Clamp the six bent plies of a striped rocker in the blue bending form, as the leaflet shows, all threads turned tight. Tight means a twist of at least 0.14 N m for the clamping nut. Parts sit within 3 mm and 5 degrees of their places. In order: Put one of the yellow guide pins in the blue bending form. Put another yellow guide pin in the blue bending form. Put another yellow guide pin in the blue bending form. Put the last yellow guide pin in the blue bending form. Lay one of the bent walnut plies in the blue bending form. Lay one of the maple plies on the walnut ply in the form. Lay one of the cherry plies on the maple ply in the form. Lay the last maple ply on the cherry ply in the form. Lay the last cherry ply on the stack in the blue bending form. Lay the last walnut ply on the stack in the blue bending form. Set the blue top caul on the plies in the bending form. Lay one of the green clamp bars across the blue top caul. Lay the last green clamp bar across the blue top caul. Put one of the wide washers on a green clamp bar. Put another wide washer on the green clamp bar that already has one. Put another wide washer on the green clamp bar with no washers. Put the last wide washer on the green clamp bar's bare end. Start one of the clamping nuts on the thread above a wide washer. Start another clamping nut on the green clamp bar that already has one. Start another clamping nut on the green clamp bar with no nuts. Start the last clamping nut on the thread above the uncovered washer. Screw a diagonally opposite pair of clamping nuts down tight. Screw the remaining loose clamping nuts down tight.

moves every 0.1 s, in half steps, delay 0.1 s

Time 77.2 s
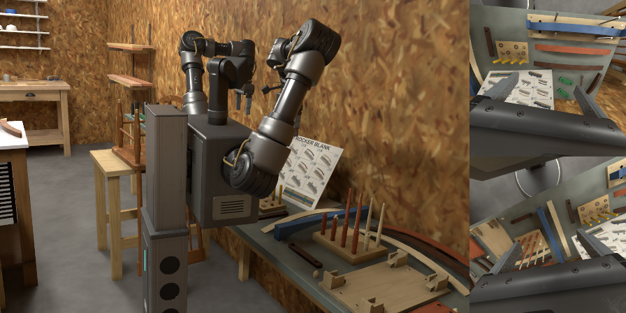C515 R547573595500600500465500594110e552499526 L511576710500600500465500594110e454506678

hold
R500498500 L500498500
R500490500e500490500 L500490500e500490500
R500480500e500480500 L500480500e500480500
R499472498e502470499 L499472498e499470503
R499464498e502464499 L499464498e499464503
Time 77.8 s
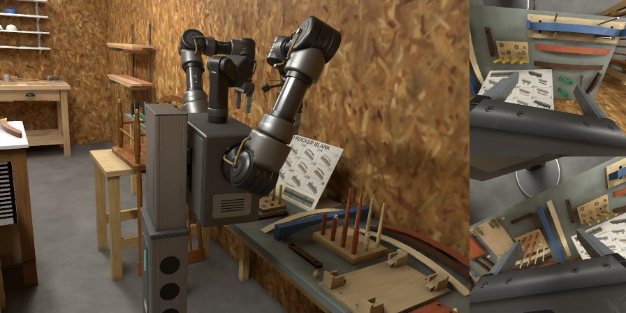C515 R547570595500600500465500594110e552495526 L511573710500600500465500594110e454503678

R500454500e499458498 L500454500e502456499
R500448500e493454499 L500448500e504452494
R500448500e493454499 L500446500e504452494
R499452498e497456499 L499452498e501454497
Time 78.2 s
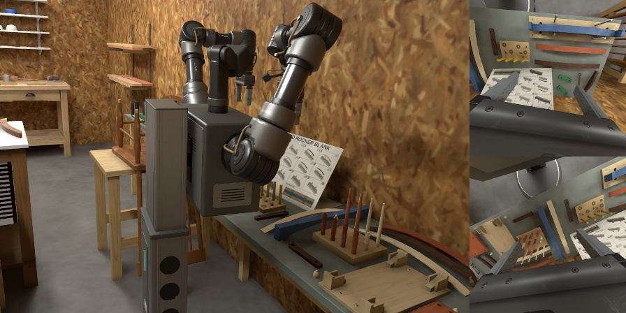C515 R547560595500600500465500594110e550485526 L511563710500600500465500594110e455493677

R499458498e502458499 L499458498e500458500
R500458500e500458500 L500458500e500458500
R500458500e500458500 L502456499e502458499
R500458500e500458500 L502458499e500458500
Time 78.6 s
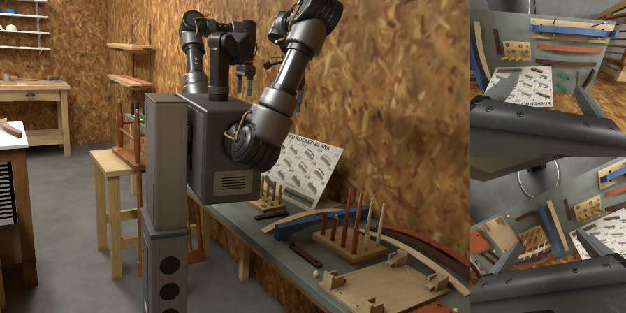C515 R547551595500600500465500594110e550476526 L511554710500600500465500594110e455484677

R500460500e503458501 L500462500e499460503
R500458500e500458500 L500458500e498458501
R500460500e502458499 L500458500e500458500
R500458500e500458500 L500456500e500458500
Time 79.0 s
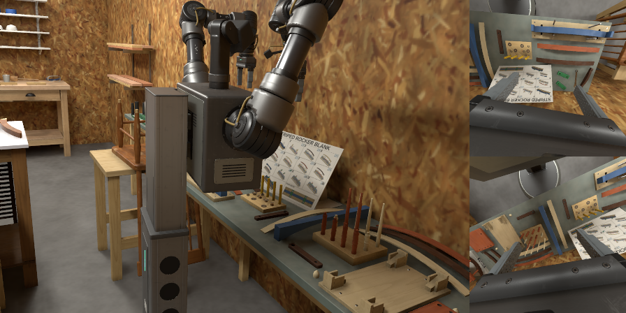C515 R547542595500600500465500594110e551468526 L511545710500600500465500594110e455475677

R501458497e502458499 L499458498e498458501
R501456497e500458500 L499458498e500458500
R500458500e500458500 L500458500e500458500
R500458500e500458500 L500458500e500458500
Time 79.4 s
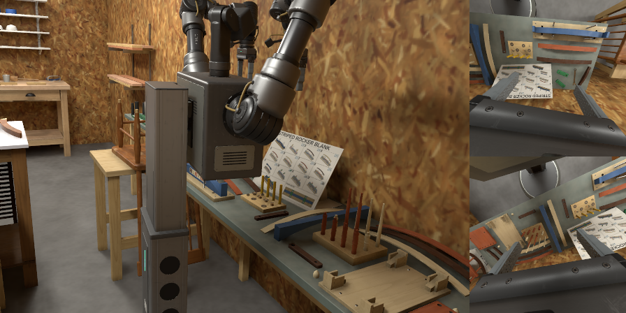C515 R547533594500600500465500594110e551459526 L511536710500600500465500594110e455466677

R500458500e500458500 L500458500e500458500
R500458500e500458500 L500458500e500458500
R500460500e500458500 L500458500e500458500
R499458498e500458500 L499458498e500458500
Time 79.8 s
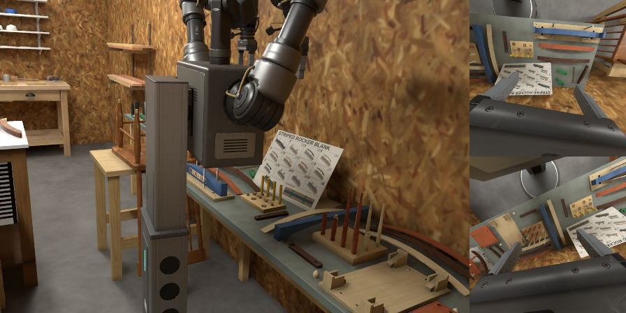C515 R547524595500600500465500594110e551450526 L511527710500600500465500594110e455457677

R499458498e500458500 L499458498e500458500
R500458500e500458500 L499458498e500458500
R500458500e500458500 L500458500e501458502
R500460500e503458501 L500460500e499460503
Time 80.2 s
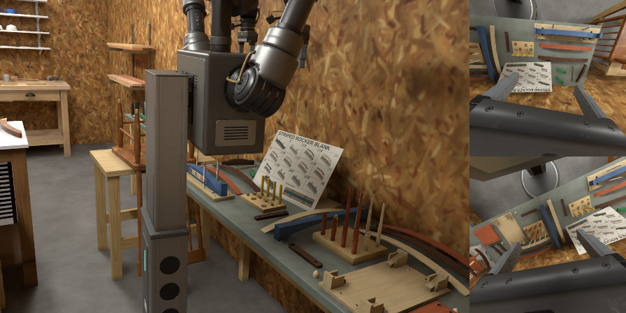C515 R547515595500600500465500594110e550441526 L511518710500600500465500594110e455448677

R500466500e507460501 L500466500e498462505
R500474500e509466501 L502474499e497468508
R500484500e504478500 L502482499e498480505
R502492499e502492499
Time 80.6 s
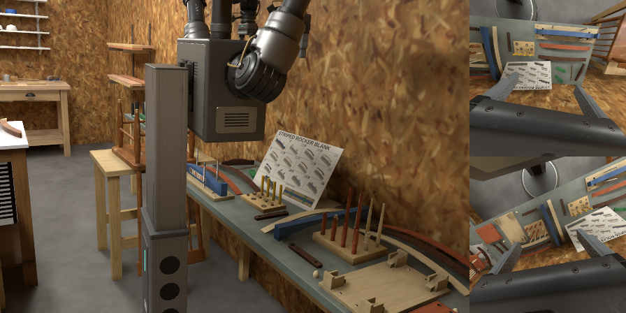C515 R547509595500600500465500594110e552434527 L511511710500600500465500594110e454442679

hold
hold
R499498498
hold
hold
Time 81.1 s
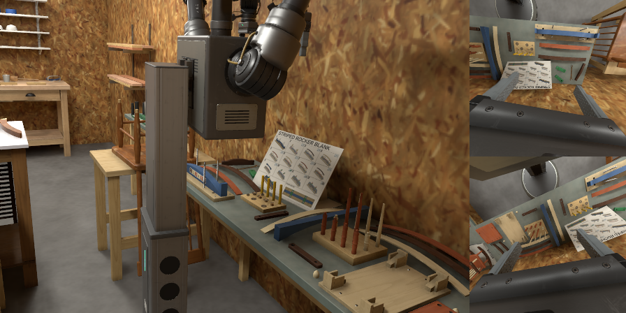C515 R547508595500600500465500594110e552434526 L511511710500600500465500594110e454442679

L498500501
L494504502
L486510508497498499500
L477516512497498497500
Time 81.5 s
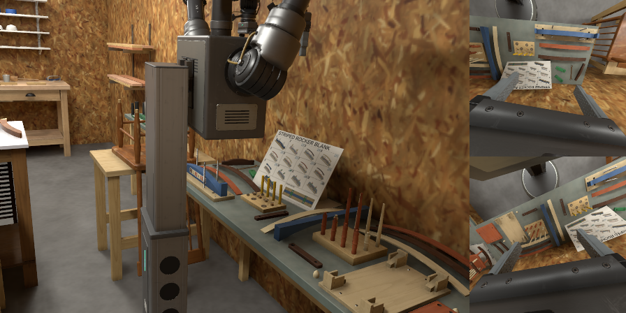C515 R547508594500600500465500594110e552434526 L510512710500600500465500594110e453442679

L468526517496498495500
L458536519493498494500
L454548521491498493500
L453560517491500493500
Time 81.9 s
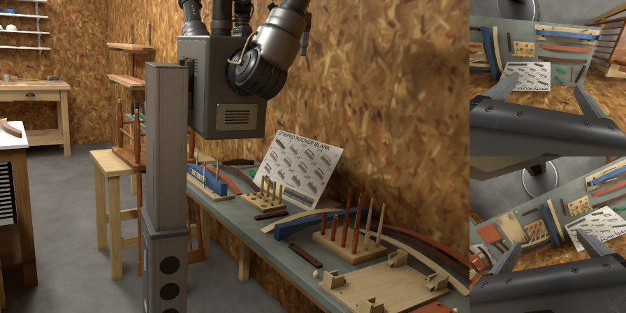C515 R547508594500600500465500594110e552434526 L503518714504600495463506593110e444449685

L454574514489502494500
L460586508486504493500e445578546
L467600498484506492500e447594551
L478608487484510492500e456604552
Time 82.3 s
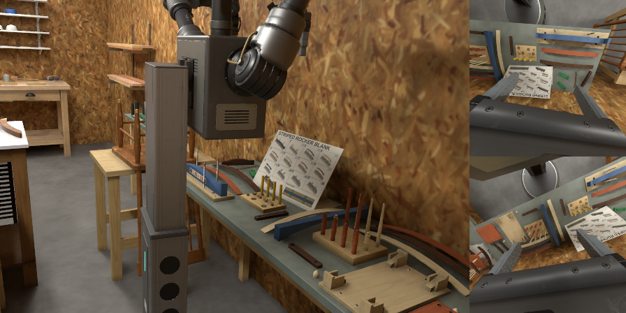C515 R547508594500600500465500594110e552434526 L494535716510599486466517592110e432466694

L492616475484516492500e470612553
L509622464481518490500e483620554
L528618458481514490500e499620550
L548616453481510490500e515622548
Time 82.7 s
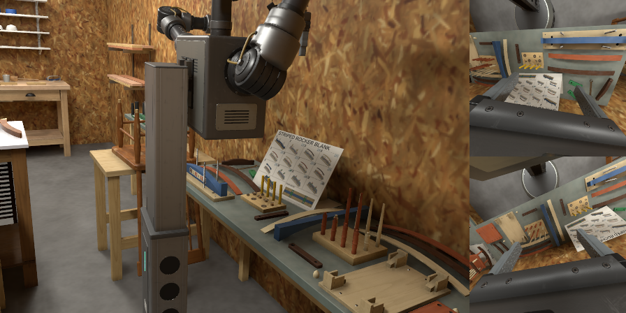C515 R547508595500600500465500594110e552434526 L493560711514595472477531592110e428491705

L564608444481510490500e533618545
L577598434484514492500e556612542
L587590426486518493500e573600542
L591576420489522494500
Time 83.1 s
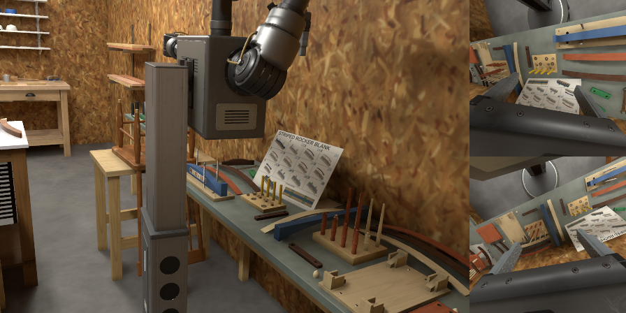C515 R547508595500600500465500594110e552434526 L507582698517589458488544589110e438514715

Re500500500 L591564416493526494500e600566529
L588552415499528496500e613550523
L584538421505530496500e619526517
L574530427510530498500e622512509
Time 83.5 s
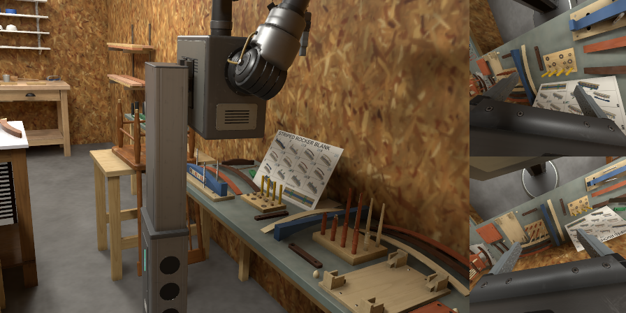C515 R547508595500600500465500594110e552434526 L527595681511587452507548588110e462525719

L567520436514530498500e621498501
L558514446516528498500e617480496
L551510460521526498500e605464488
L545504473524526497500e599456484
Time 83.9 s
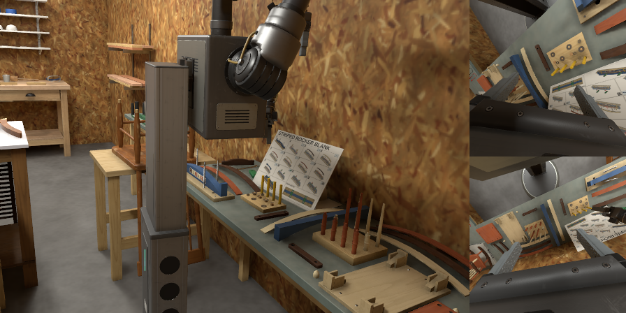C515 R547508594500600500465500594110e552433527 L540600668502592460527538589110e486522719

L539500484525524498500e591452480
L533496495525520498500e580444474
L529492503526518496500e569440472
L525490509526516496500e560444472
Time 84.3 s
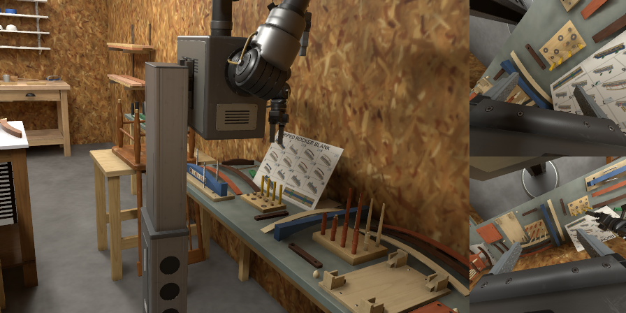C515 R547508594500600500465500594110e552434526 L548600666499597478542521588110e504511713

L519488516523512497500e547450472
L516488517519508499500e534454478
L513488516516508498500e530460477
L512490514514506498500e525472481
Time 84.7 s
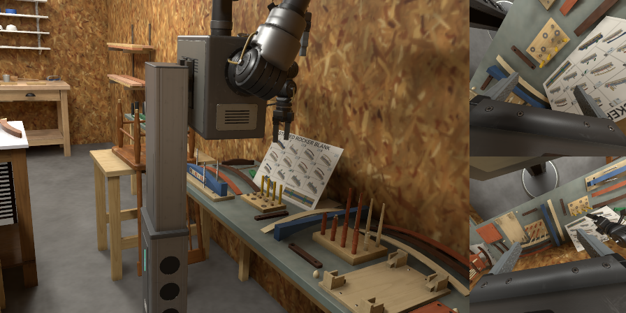C515 R547508594500600500465500594110e552434526 L553597669499600494550506587110e512501708

L508492510510504498500e514480488
L504496505506502500500
L501498502
hold
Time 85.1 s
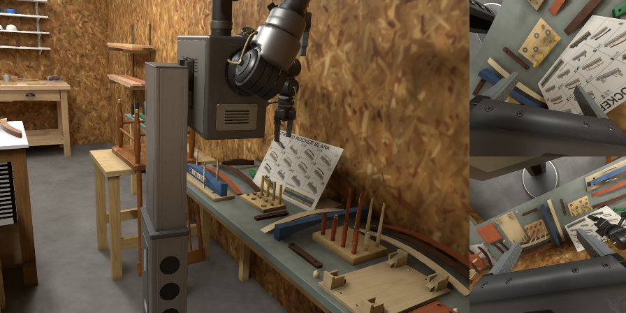C515 R547508594500600500465500594110e552434526 L554596671500600500552500585110e514498707

hold
hold
L498502501500504500460
L491518506500522500460
L486536512500546500460e490536513
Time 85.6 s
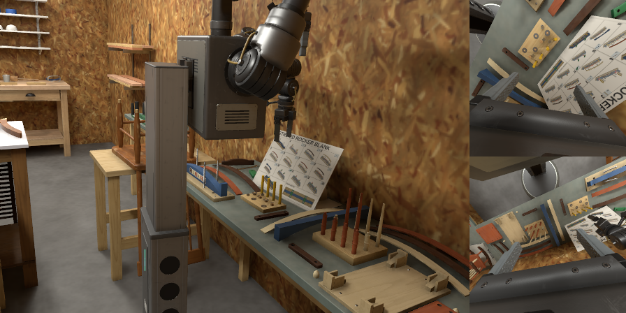C515 R547508594500600500465500594110e552434526 L554597671500600500555500584110e514499707

L477556518500572500460e482552520
L471570525500588500460e480556519
L469574525499596498460e471562520
L469574524499598498471e469562519
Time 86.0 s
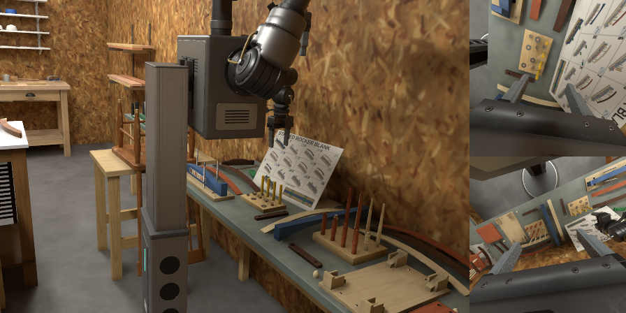C515 R547508595500600500465500594110e552434526 L549609675500600500590500544058e509511711

L469574524500598500500e476550514
Re501500502 L469574524500598500500e472556511
L469574524500598500500e471558509
R500500500 L469572524500594500500e471548509
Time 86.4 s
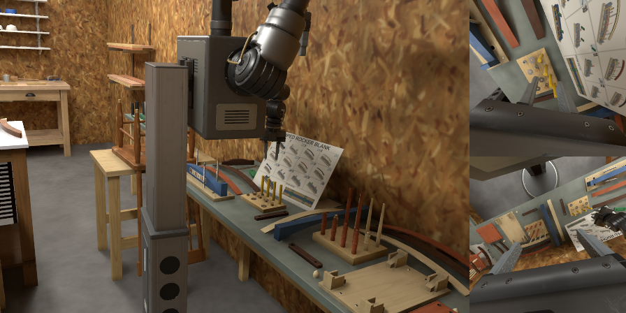C515 R547508594500600500465500594110e552434526 L542625680500600500597500474037e504523714

L476558521499578498500
L482544514501558497500e480532504
L490522506502532499500e483522505
L496506501
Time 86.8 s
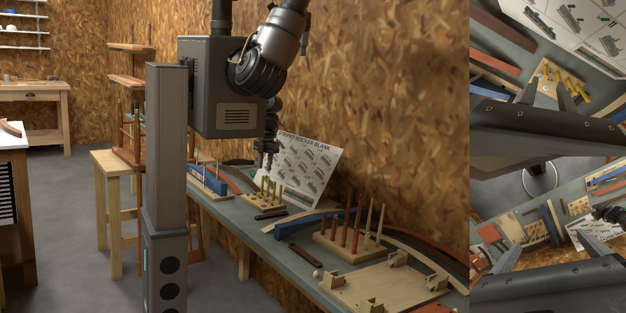C515 R547508595500600500465500594110e552434527 L537637684500600500572500431037e500529715

hold
hold
hold
L500514500
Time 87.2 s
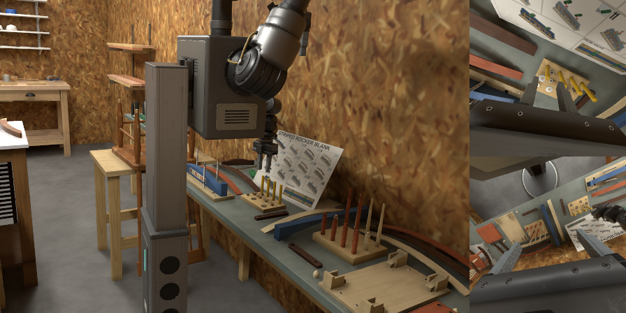C515 R547508594500600500465500594110e552434527 L537637684500600500571500429037e500530715

L499530498
L499540498
L500540500
L500538500499500498500
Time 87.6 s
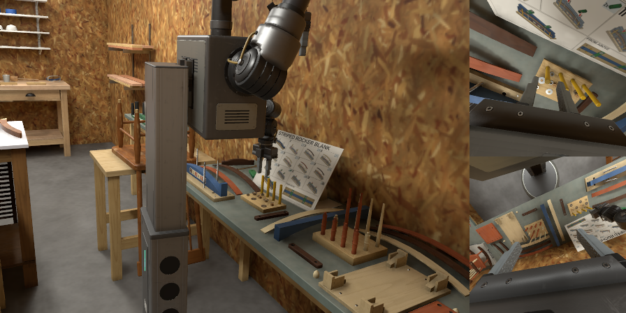C515 R547508595500600500465500594110e552434527 L537643684500600500571500429037e501534713

L500532500
L500518500
L500504500500500500500
hold
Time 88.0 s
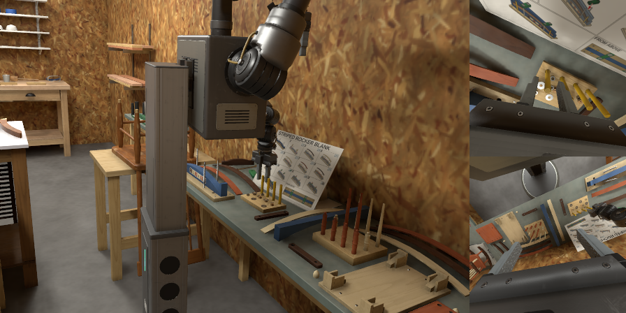C515 R547508595500600500465500594110e552434527 L537649684500600500571500429037e501537713

hold
hold
L500500500500500500464
hold
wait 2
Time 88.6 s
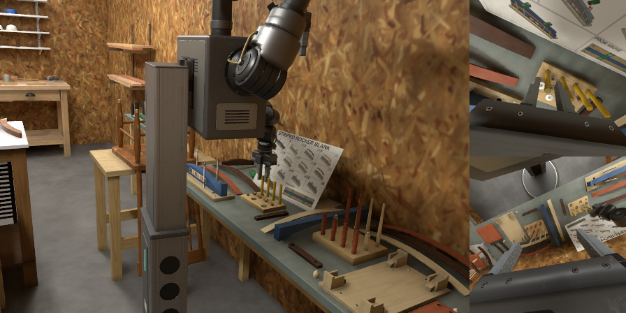C515 R547508595500600500465500594110e552434527 L537649684500600500571500429015e501537713

hold
hold
L500484500
L500458500
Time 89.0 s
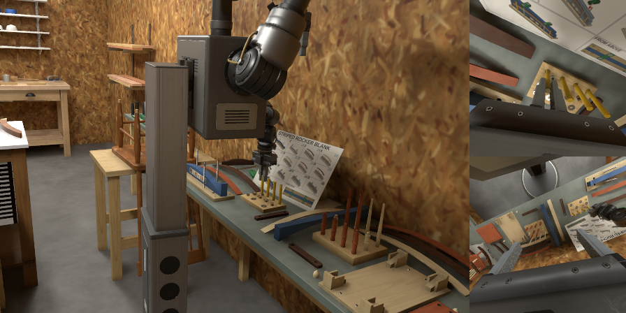C515 R547508595500600500465500594110e552434527 L537648684500600500571500429010e501536713

L499438503
L496432510e480452515
L490436528500504500500
L482446552501508502500
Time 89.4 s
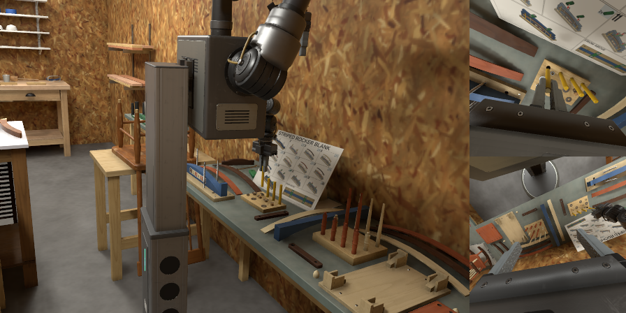C515 R547508594500600500465500594110e552434527 L536634687501600500570499428010e496528716

L475460577500512500500
L469474599500514500500
L464482609500514500500
L464486609500514500500
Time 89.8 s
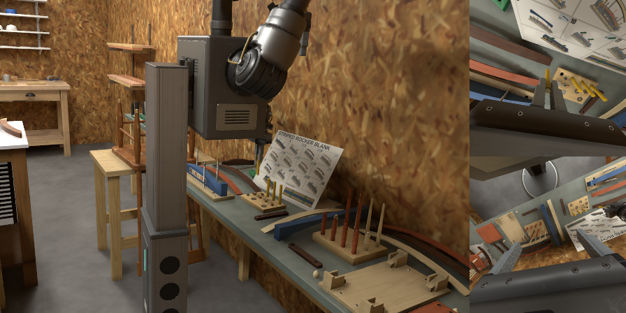C515 R547508595500600500465500594110e552434527 L530628706500600499563499422010e482523719

L469486599500514500500
L476490574503512501500
L485494547
L493496520
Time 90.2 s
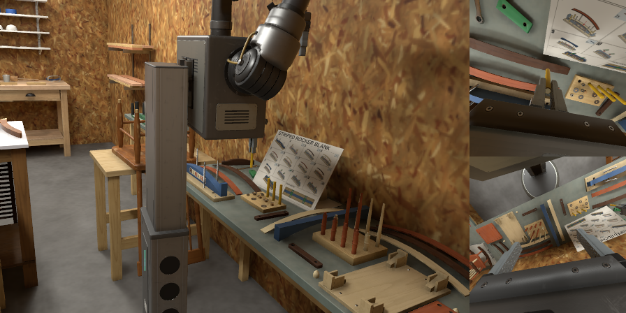C515 R547508595500600500465500594110e552434527 L525626723500600500556500417010e474522720

L500498504500500500500
hold
hold
B500500501
B500500509
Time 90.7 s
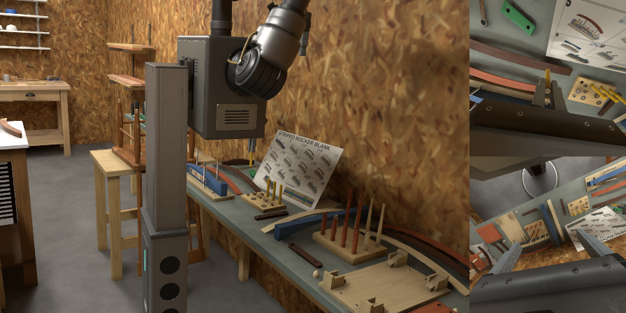C515 R547508595500600500465500594110e552434527 L525626723500600500556500417010e474522720

B500500524
R498500501 L496500501 B500500541
L493500503 B500500555
R493500505 B500500563
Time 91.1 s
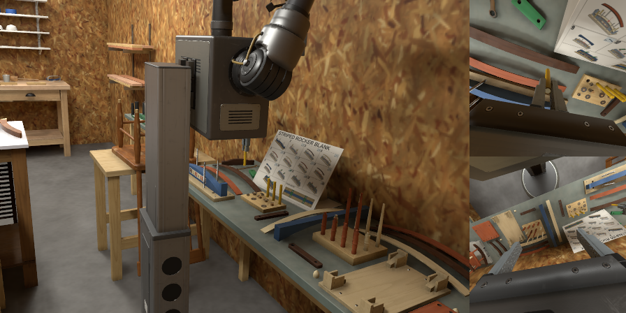C515 R544508600500600500457500590110e555434535 L510625727500600500563500423010e456522719

B500500568
B500500565
L501498497 B500500559
B500500549
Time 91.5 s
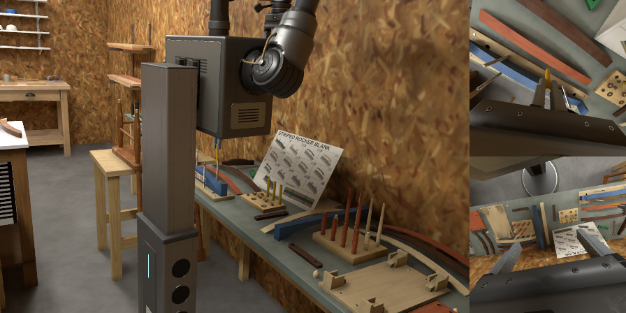C515 R533508614500600500440500580110e558434551 L475626730500600500578500437010e424522711

B500500534
L504500499 B500500518
R504500499
R506500498 L506498500
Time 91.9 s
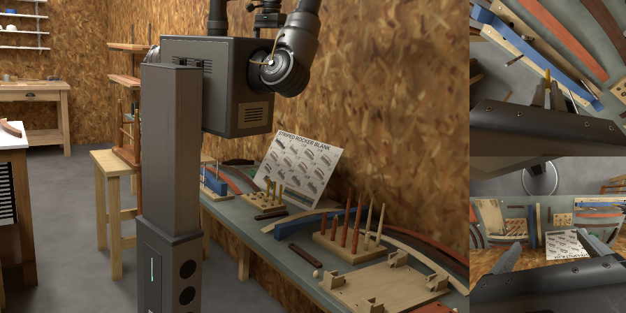C515 R528508618500600500433500574110e558434557 L459626729500600500583500444010e414522707

hold
hold
hold
hold
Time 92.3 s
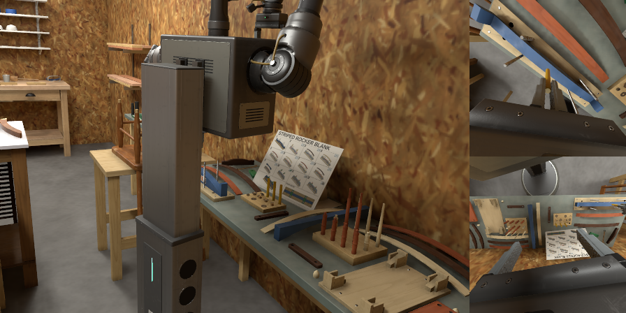C515 R529508618500600500433500574110e558434557 L461625729500600500583500444010e415522708

hold
hold
hold
hold
